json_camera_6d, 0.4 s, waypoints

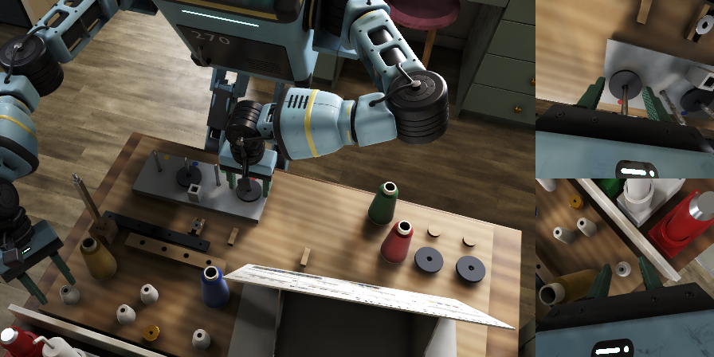R -401 206 945, 34 81 49, -74 55 -39, 48. L -41 19 1110, -1 57 82, -96 -23 15, 67. Base. Camera 966, 0 -58 -81
{"right": {"position": [-0.401, 0.206, 0.945], "rotation": [0.578, 0.230, -0.783, -0.742, 0.546, -0.388], "gripper": 0.048}, "left": {"position": [-0.041, 0.019, 1.110], "rotation": [-0.276, 0.786, -0.553, -0.961, -0.231, 0.151], "gripper": 0.067}, "base": [0.000, 0.000, 0.000]}

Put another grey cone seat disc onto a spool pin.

{"right": {"position": [-0.401, 0.206, 0.945], "rotation": [0.577, 0.231, -0.784, -0.744, 0.545, -0.387], "gripper": 0.048}, "left": {"position": [-0.029, -0.021, 1.046], "rotation": [-0.276, 0.786, -0.553, -0.961, -0.231, 0.150], "gripper": 0.067}, "base": [0.000, 0.000, 0.000]}
